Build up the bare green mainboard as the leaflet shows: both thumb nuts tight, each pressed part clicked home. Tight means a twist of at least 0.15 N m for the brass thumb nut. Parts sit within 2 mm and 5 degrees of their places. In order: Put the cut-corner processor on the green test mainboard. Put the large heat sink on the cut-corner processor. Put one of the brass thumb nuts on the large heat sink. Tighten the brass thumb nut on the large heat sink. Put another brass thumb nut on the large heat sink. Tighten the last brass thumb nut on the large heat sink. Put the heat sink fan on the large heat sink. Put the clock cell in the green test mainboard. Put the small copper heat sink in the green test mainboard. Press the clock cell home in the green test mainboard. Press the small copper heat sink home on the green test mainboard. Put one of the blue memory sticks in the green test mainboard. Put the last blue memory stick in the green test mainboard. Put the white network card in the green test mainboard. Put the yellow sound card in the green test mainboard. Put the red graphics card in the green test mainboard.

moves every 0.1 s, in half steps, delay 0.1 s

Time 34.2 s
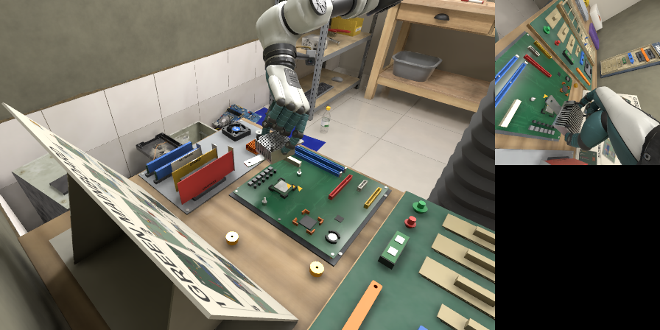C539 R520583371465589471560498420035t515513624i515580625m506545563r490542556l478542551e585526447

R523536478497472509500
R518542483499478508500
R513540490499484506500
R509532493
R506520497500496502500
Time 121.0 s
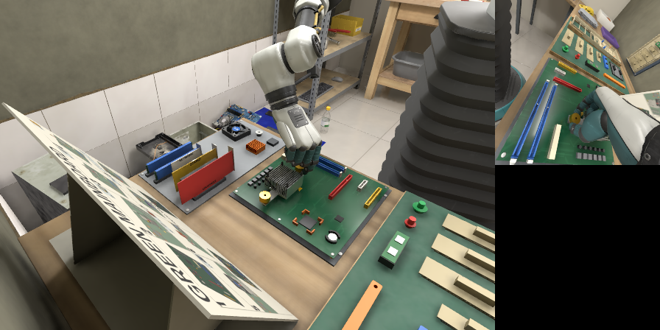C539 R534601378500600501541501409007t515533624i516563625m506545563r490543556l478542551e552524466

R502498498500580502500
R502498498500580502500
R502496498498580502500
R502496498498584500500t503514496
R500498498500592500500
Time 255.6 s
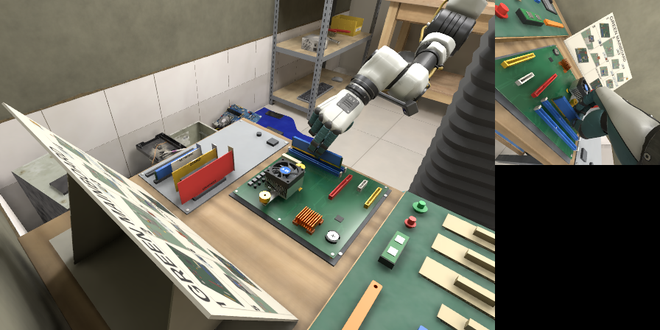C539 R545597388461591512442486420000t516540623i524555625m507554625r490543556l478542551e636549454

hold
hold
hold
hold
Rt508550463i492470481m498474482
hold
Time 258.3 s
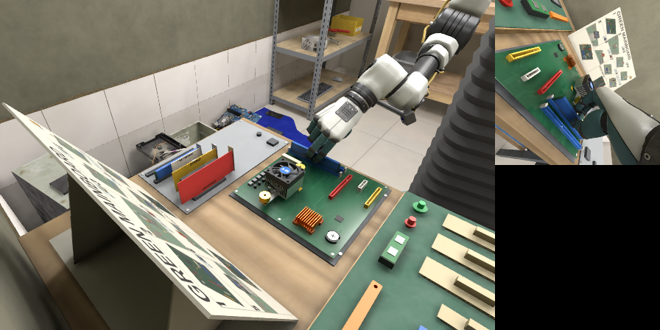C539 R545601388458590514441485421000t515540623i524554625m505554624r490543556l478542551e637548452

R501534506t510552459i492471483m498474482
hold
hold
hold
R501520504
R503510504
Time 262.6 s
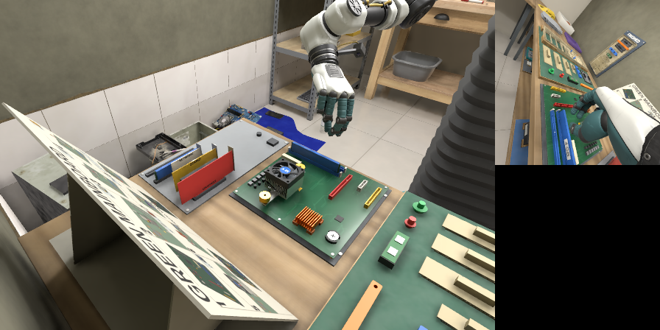C539 R552585391494595469527472408014t515533624i524561625m506561625r490541566l478539559e612534469

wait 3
R504496501
B500499500
B501495501
B502490503
B502485504
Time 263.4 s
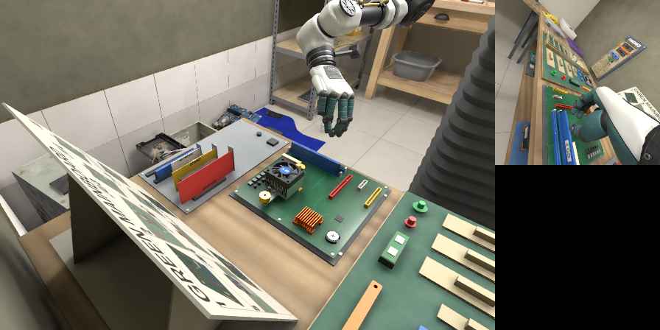C539 R552585391494595469529472408014t515533624i524561625m506561625r490541566l478539559e610534469

B503480506
B504474507
B505470508
B505465509
B506462511
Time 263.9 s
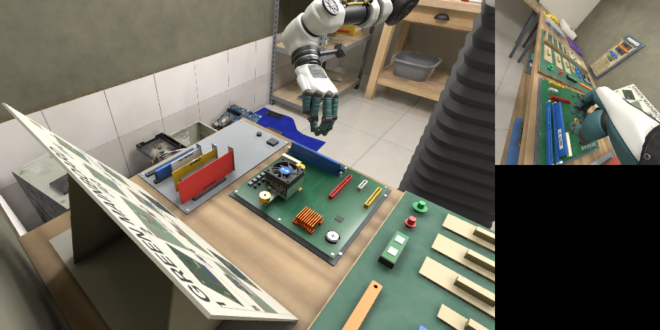C539 R540586393495595469531472409014t515533624i524561625m506561625r490541566l478539559e597534472

B507458512
B508454513
B508450514
B509448514
B509444515
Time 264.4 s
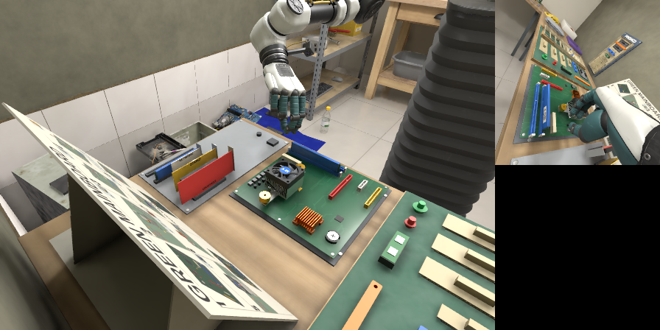C539 R520586395497595469536472411014t515533624i524561625m506561625r490541566l478539559e574534476

B510442516
B510442516
B510441516
B510439517
B510439517
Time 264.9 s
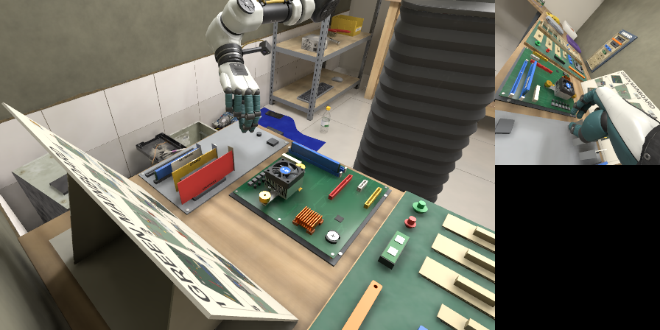C539 R498585395498595469540472413014t515533624i524561625m506561625r490541566l478539559e544534480

B510440517
B510440517
B510442516
B510444515
B509445515
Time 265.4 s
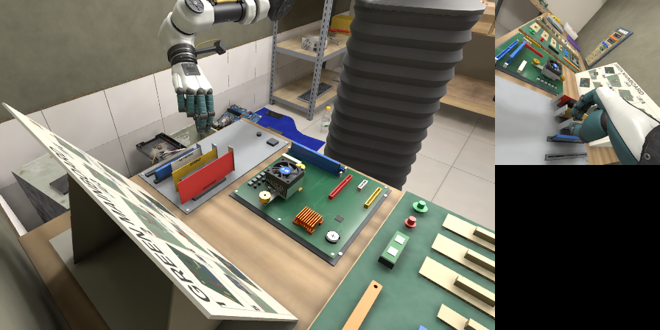C539 R473586395500595468545472415014t515533624i524561625m506561625r490541566l478539559e515534482

B508447515
B508450514
B508454512
B507458511
B506462511
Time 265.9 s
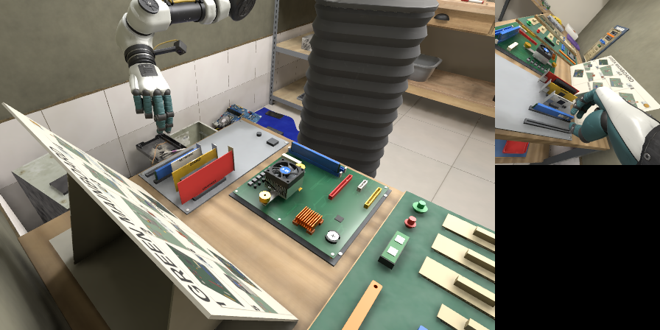C539 R450586393502595468550472418014t515533624i524561625m506561625r490541566l478539559e490534483

B506465510
B505469509
B504475507
B503480505
B502485504
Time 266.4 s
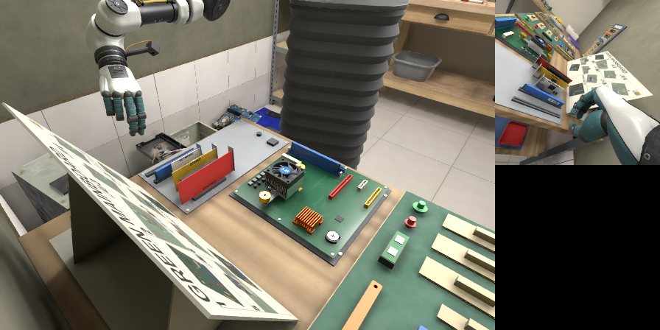C539 R439586392503595469552472419014t515533624i524561625m506561625r490541566l478539559e476534483

B501490503
hold
hold
hold
hold
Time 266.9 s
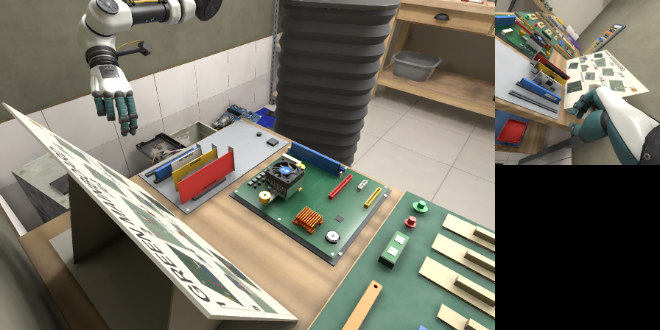C539 R437585391503595469553472420014t515533624i524561625m506561625r490541566l478539559e473534483

hold
hold
hold
hold
hold
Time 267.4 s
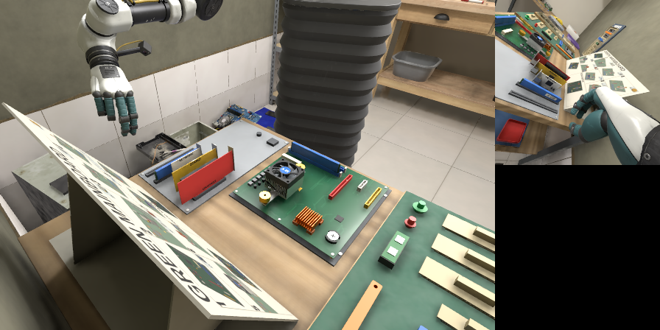C539 R436586391503595469553472420014t515533624i524561625m506561625r490541566l478539559e473534482

R514488500498496500500
R526482498496492499500
R547484493493486497500
R565494490491480497500
R583508486487474496500
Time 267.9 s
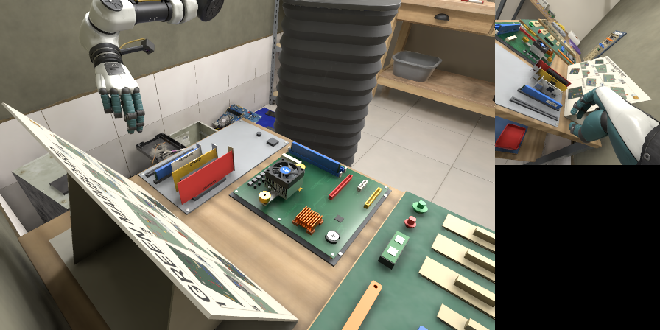C539 R446584389508593465560467427014t515533624i524561625m506561625r490541566l478539559e474536484

R589518485485470496500
R583528488485472496500
R571532489488476498500
R553536492492484499500
R536534495494488499500
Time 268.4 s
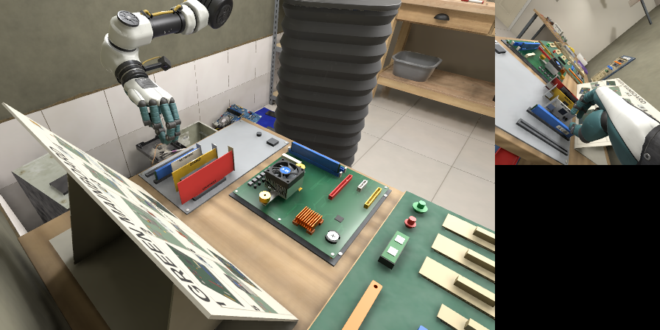C539 R461591386517589458571460442014t515533624i524561625m506561625r490541566l478539559e481540480

R522530497
R512522500
R506510501
hold
R502496502
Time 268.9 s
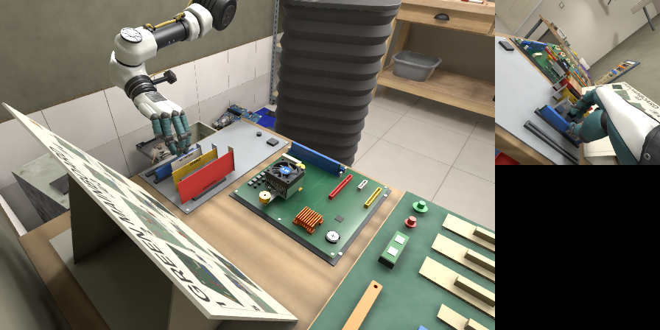C539 R464596386518589458572459445014t515533624i524561625m506561625r490541566l478539559e482540477

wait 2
R502502502
R500510502
R500516502
R500520502
R502520502
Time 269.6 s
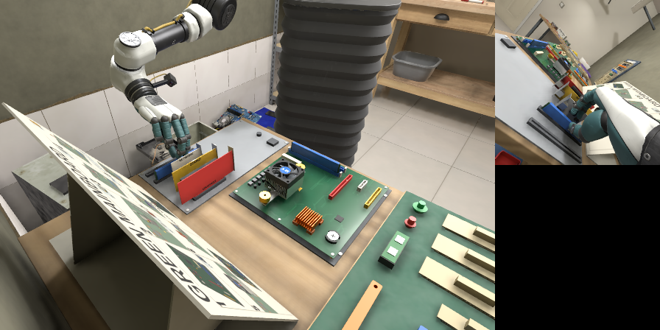C539 R464599386518589458572459445014t515533624i524561625m506561625r490541566l478539559e482539475

R502516502
R502510502
R502506502
R502502502
hold
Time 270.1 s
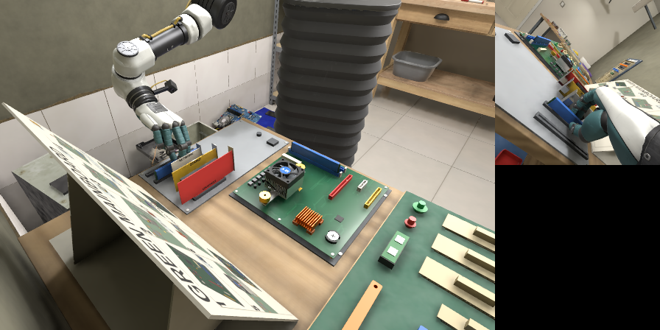C539 R464603386518589458572459445014t515533624i524561625m506561625r490541566l478539559e483537472

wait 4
R504496501
hold
hold
hold
R506496501t500504500i499495500m500495500
R508496499
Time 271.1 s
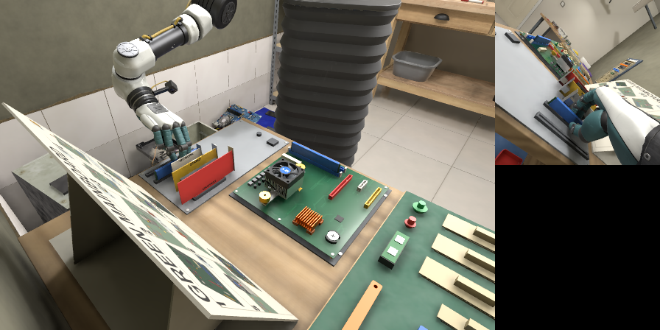C539 R464603386518589458572459445014t515533624i524561625m506561625r490541566l478539559e483538472

Rt500504500i500494500m500494500
Rt500504500i500494500m500494500
Rt500499500i500494500m500499500
Rt501511497i499495498m500495497
Rt504534483i496485492m499485490r500500498l501500498
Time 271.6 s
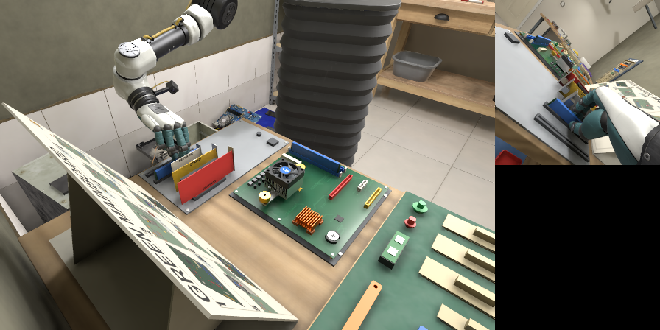C539 R465603386518589458572459445005t515534625i524554626m506555626r490541566l478539559e483538472

Rt508551465i494476485m498476483r500500497
R504494501498500500500t510553459i493473483m498474481l501500497
Rt510551461r500500497
Ri494472483r500500497l500500498
R506494499i493472483m498473482l500500498
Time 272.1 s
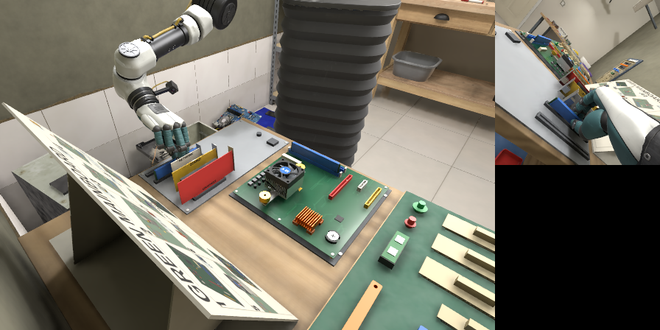C539 R464603386518589457573459445000t515539623i524554625m506554624r490541562l479539556e483538473

Rr500500497l500501498
hold
R506486499r500501497l500501498
R506470499
R498450500502506500500
R488432504504514499500r499501498l500501498
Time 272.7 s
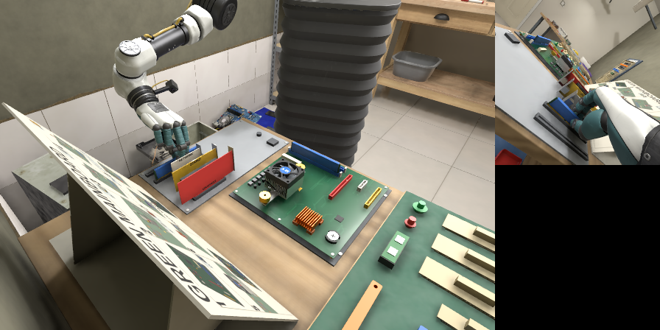C539 R464599386518589458572459444000t515539623i524554625m506553625r490541558l479541553e483540476

R473430512508526501500
R466438515508534501500
R462450516508538501500
R462462514508540499500
R462470514508540501500
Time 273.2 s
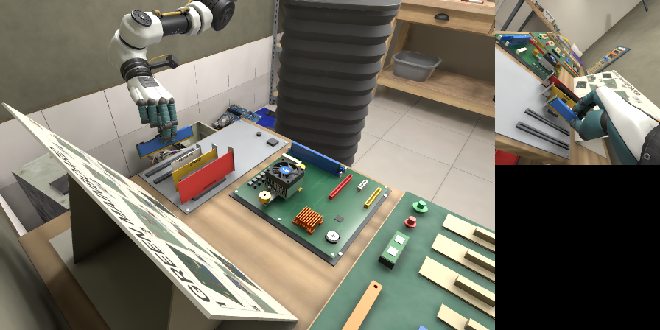C539 R456587388508591460557463427000t515539623i524554625m506553625r490542556l478542551e480542491

R466478513506538501500
R467484511504536501500
R473490510502530502500
R479498507502524502500
R485506506502518502500
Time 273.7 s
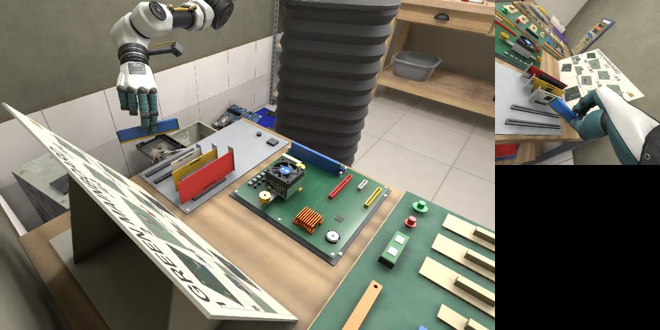C539 R447584391496593464533467411000t515539623i524554625m506553625r490542556l478542551e480544498

R490510503502512502500
R496506503
hold
hold
hold
B499503499
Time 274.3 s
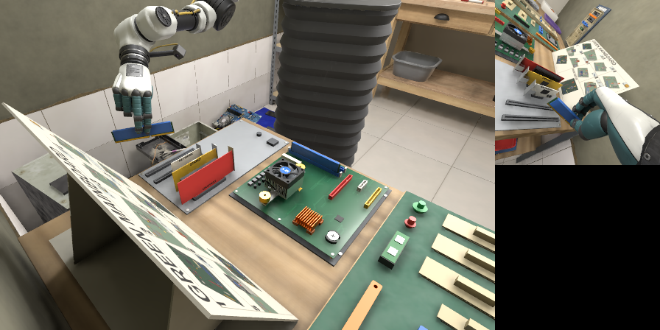C539 R446585392493593465528468409000t515539623i524554625m506553625r490542556l478542551e481545498

B498509497
B498515495
B497522493
B495528490
B494534488
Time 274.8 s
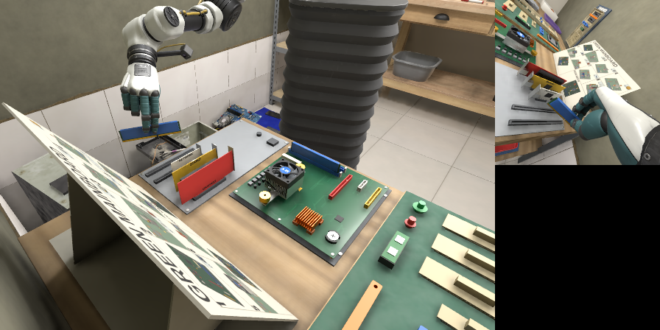C539 R453586393493594465526468409000t515539623i524554625m506553625r490542556l478542551e490545499

B494539486
B493545485
Rt508550462r500501500 B492550483
B491554482
B491558480
